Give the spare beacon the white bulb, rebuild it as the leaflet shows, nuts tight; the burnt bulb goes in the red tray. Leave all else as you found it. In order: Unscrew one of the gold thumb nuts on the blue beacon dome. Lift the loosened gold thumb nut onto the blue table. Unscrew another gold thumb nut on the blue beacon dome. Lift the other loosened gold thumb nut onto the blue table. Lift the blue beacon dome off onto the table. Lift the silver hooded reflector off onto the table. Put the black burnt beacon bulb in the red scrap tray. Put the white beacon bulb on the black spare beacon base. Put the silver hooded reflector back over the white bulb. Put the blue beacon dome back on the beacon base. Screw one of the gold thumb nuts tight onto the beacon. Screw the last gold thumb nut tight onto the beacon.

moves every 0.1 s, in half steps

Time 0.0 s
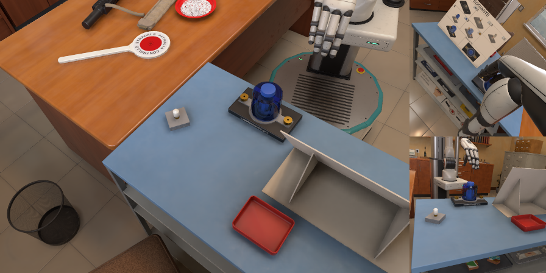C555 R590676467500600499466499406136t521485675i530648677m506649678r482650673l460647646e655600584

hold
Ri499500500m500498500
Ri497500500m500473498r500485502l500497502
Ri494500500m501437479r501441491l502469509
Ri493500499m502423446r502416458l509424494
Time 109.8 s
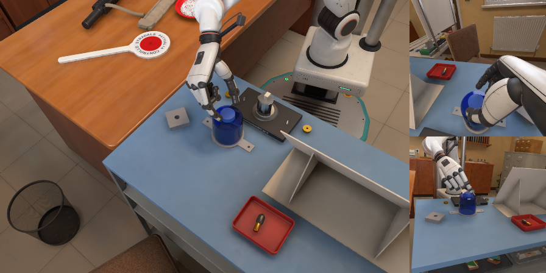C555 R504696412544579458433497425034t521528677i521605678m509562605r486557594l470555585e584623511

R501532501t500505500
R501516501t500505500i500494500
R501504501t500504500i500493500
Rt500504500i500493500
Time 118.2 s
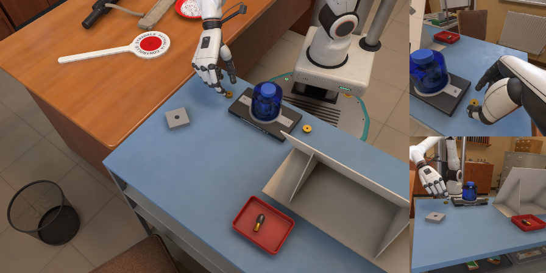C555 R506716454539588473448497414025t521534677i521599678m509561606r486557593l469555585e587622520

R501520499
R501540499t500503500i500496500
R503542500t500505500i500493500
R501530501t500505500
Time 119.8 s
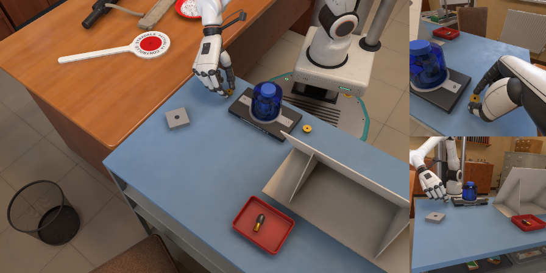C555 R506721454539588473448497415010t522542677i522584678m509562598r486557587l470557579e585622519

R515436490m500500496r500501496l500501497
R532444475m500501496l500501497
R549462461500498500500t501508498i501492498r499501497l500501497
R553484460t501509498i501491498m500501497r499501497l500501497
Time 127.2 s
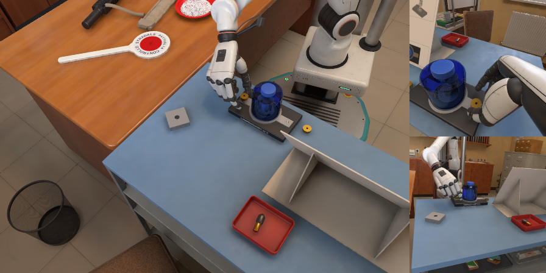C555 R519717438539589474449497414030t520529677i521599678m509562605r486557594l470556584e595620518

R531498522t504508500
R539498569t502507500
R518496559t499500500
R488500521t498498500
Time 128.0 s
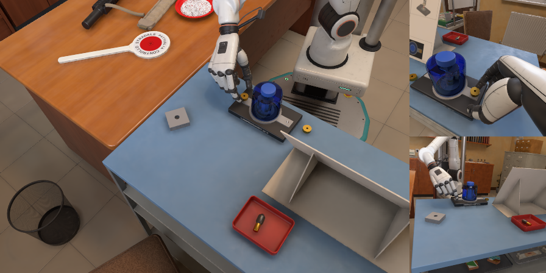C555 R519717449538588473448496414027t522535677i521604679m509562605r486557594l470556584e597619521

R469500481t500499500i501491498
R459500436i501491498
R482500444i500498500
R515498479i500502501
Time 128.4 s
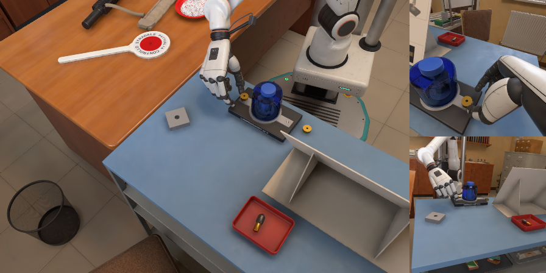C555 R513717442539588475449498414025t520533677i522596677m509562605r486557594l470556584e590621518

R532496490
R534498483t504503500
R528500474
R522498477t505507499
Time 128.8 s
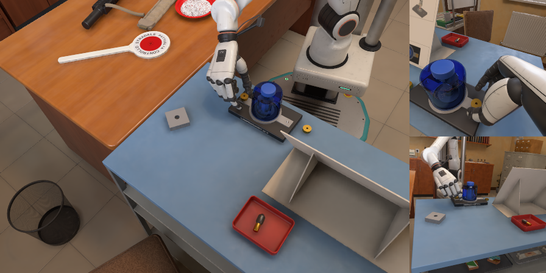C555 R519717439539589474449497414030t520529677i522598678m509562605r486557594l470556584e595620518

R530498524t503508499
R539498569t501506499
R518498556t499500500
R488500521t498498500
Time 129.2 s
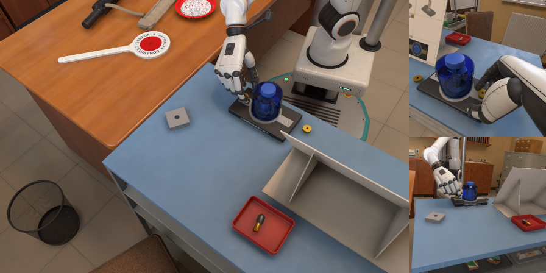C555 R525716446537589472448496415023t523537676i522601679m509562605r486557594l470556584e602618522

R472502512
R471500519i499497499
R475500526i499494499
R478500523i499492499
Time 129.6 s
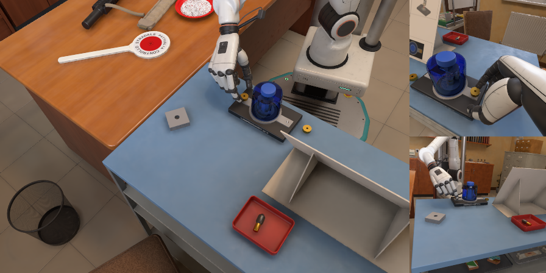C555 R519717449538588473448496414027t522535676i521605679m509562605r486557594l470556584e597619521

R469500481i500490498
R461500437
R482500444i500499500
R514498477i500502501
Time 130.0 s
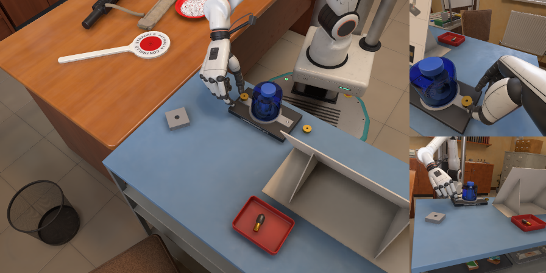C555 R513717442539588474449497414023t521534676i521596677m509562605r486557594l470556584e590621518

R532496490
R534498483t504502500i500501500
R528500474t505504500
R524500476t505506500
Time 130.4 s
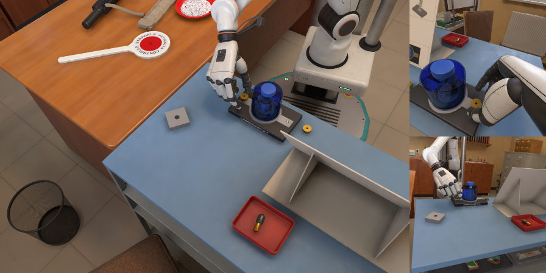C555 R519717438539589474449497414030t520529677i521598678m509562605r486557594l470556584e595620518

R531498522t504508499
R539498569
R518496556t499501500
R489498523t498498500
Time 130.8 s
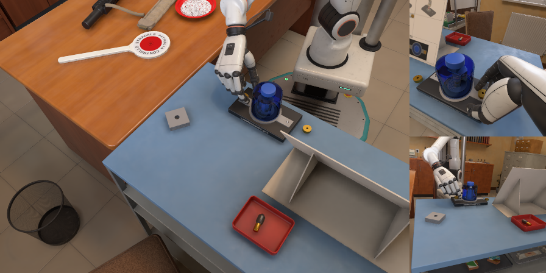C555 R525716446538588472448496415024t524536676i522601678m509562605r486557594l470556584e602618522

R472502512
R468500519
R475500529i499494499
R485500530i500492499
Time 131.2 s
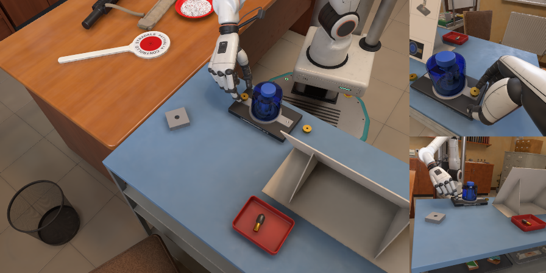C555 R520717448538588473448496414028t522534676i521605679m509562605r486557594l470556584e597619521

R493500521i500490499
Ri501490499
Ri501491499
hold
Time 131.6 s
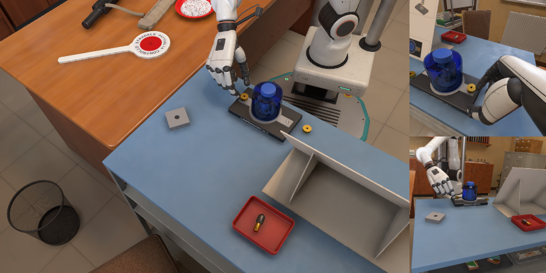C555 R518717452538588473448496415025t522534676i521600678m509562605r486557594l470556584e597619521

Ri501493499
R497500489
R475500451
R466500428i501497499
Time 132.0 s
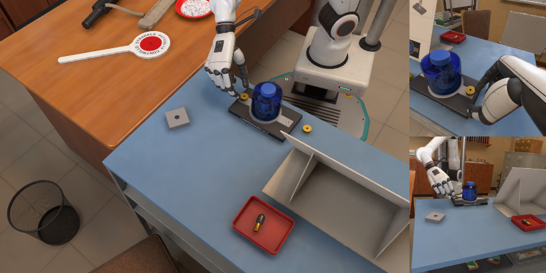C555 R516717448538588473448497415022t522534676i522593677m509562605r486557594l470556584e594620520

R489500451i500503500
R518498481499500501500i499505501
R532498487i499505501
R534500480
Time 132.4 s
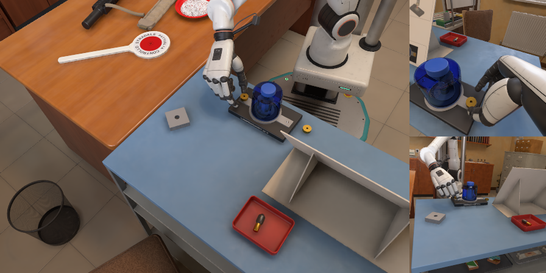C555 R517717441539588474449497414028t518530676i521597678m509562605r486557594l470556584e593620518

R526500473t504506500
R524500484t504508500i500501500
R533498535t503508500
R536498569t501505500
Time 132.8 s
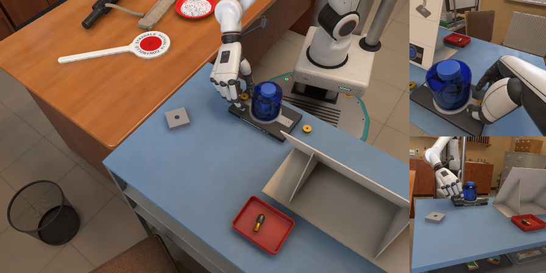C555 R522717438539588474449497414024t522535677i521598678m509562605r486557594l470556584e598619520

R512498554t499499500
R483500520
R472500512t498497500
R469500520i499497499
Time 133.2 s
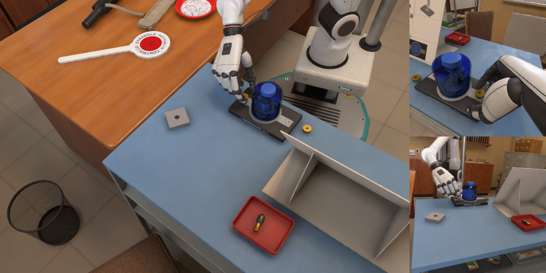C555 R522717447538588473449496414026t522535677i522603679m509562605r486557594l470556584e599619521

R475500529i499494499
R476500516i500491499
R467500468i500490499
R464500434i500493499
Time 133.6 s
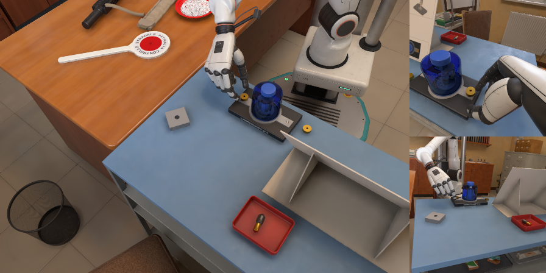C555 R516717447539588473449496414024t521534677i521597678m509562605r486557594l470556584e593620520

R489500451i500499500
R518498484i500502500
R532498490
R535500481t504503500i500502500
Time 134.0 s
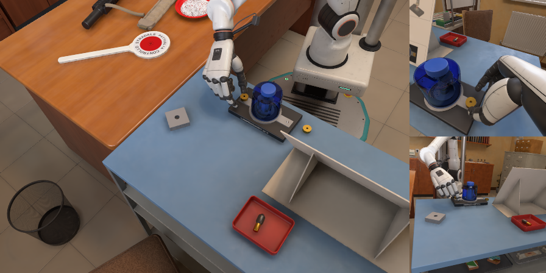C555 R516717441539588474449497414028t517530677i521597678m509562605r486557594l470556584e593620518

R526500473t506505499
R524498484t506507499
R533498535t504508499
R536498569t501504499
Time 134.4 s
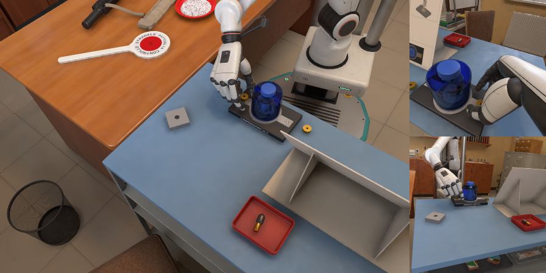C555 R523717440538589474449497414024t524535676i522599678m509562605r486557594l470556584e598619520

R512498551t498500500
R485500519t498498500
R472500512t498498501
R469500520
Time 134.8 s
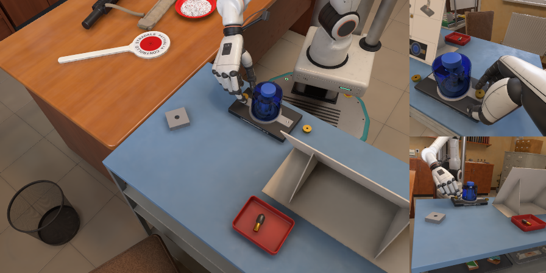C555 R523717446538588473449496414025t522535676i522602678m509562605r486557594l470556584e599619521

R476500530i499494499
R480500520i499491499
R474500478i500490499
R474500444i501491499
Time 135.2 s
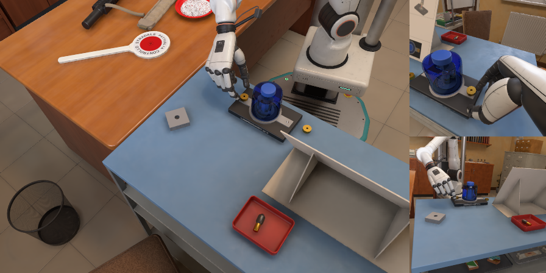C555 R517717450538588473449496414026t522534677i521600678m509562605r486557594l470556584e594620520

R494500449i501498500
R517500471i500502500
R527498478
R524498476
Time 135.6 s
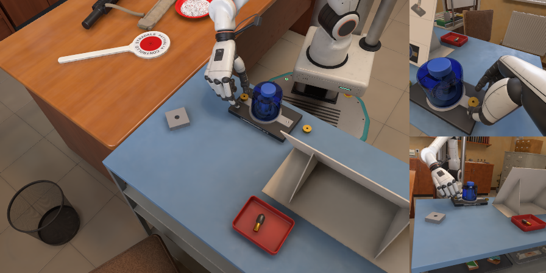C555 R518717440539588474449497414029t519530677i522597678m509562605r486557594l470556584e594620518

R518498473t503505499
R514498488t502507499
R523498531
R526498562t501506499
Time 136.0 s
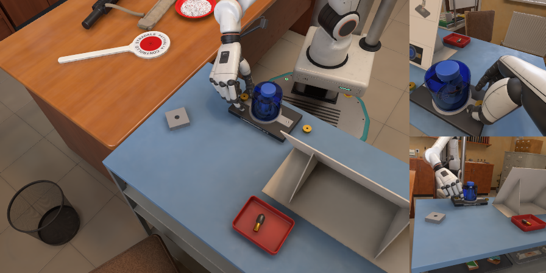C555 R522717440538589474449497414024t522535677i521598678m509562605r486557594l470556584e597619519

R508496552t499500500
R488498530t499498500
R476500522
R476502524
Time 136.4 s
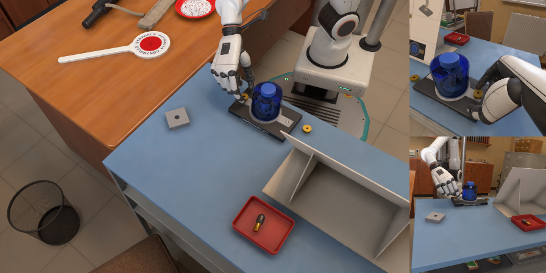C555 R522717447538588473449496414026t522535676i521603679m509562605r486557594l470556584e599619521

R483502529i500493499
R492500526i500491499
Ri501490499
R501500504i501490499
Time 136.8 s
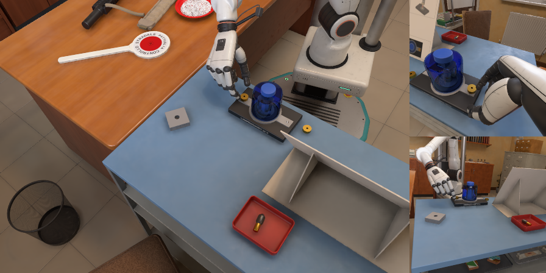C555 R518717452538588473448496414027t521534676i520603679m509562605r486557594l470556584e597619521

Ri501490498
hold
R503500500
R491500475i502492499
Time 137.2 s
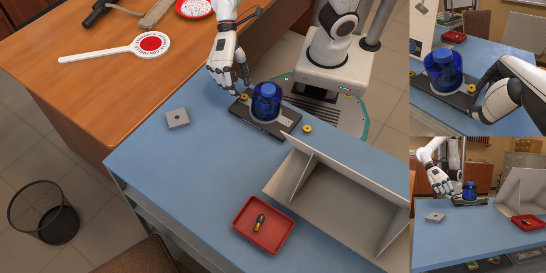C555 R518717452538589473448497415025t521534676i521599678m509562605r486557594l470556584e597619521

R477500444
R486500442
R507500462i500503501
R521498476i499506501
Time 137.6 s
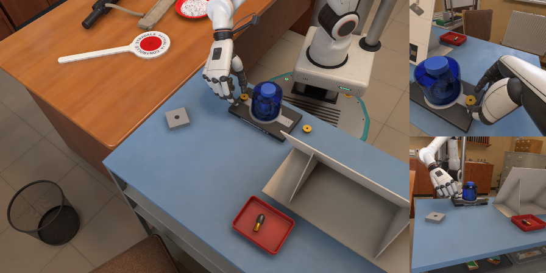C555 R516717442539588474449498414023t520533677i523593677m509562605r486557594l470556584e592620518

R525498477
R524500473
R517498474t504507500i499502500
R519498512t503507499
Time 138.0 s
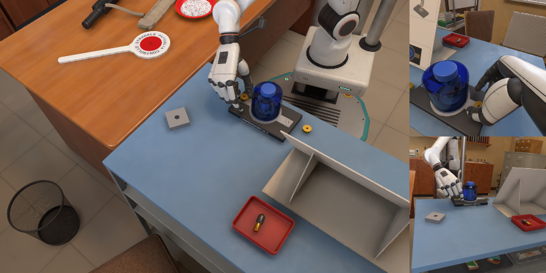C555 R520717437539588474449497414028t521531677i522598678m509562605r486557594l470556584e595620518

R528498555
R516498558t500501500
R493500538t499498500
R479502524
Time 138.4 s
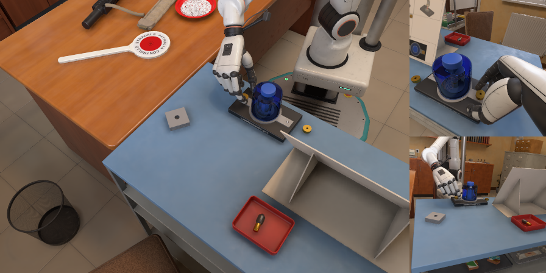C555 R523717446538588473448496415024t523536676i521600678m509562605r486557594l470556584e600619521

R473500524
R481500526i500494499
R488500524i500491499
R483500492i501489499
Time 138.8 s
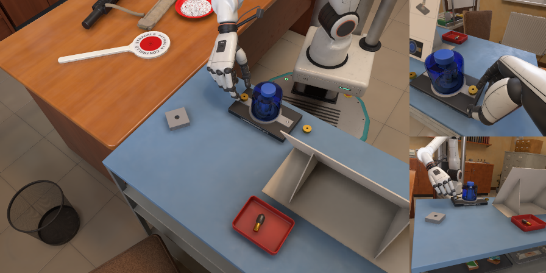C555 R519717451538588473449496414027t522534676i521604678m509562605r486557594l470556584e597619521

R472500451i501490499
R484500445i500496499
R508500463i500502500
R524498476
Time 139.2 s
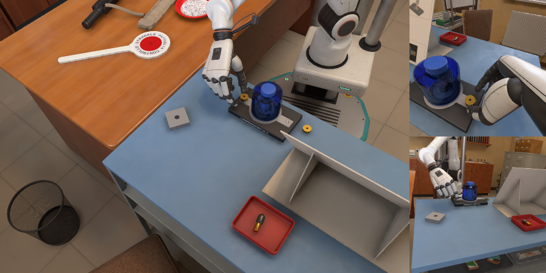C555 R516717442539588474449497414025t520532676i522596677m509562605r486557594l470556584e592620518

R527498476t501502500
R521498476t502504500i500502500
R515498476t502507500
R518498498500492500500t501507500
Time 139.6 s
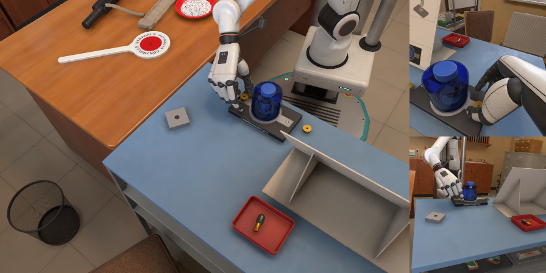C555 R520717437539588474449497414027t522531677i522598678m509562605r486557594l470556584e595620518

R524498527500480500500
R503500537499476499500t500501500
R476502530499474499500t499502500
R472504517501472499500t499505500i499497501
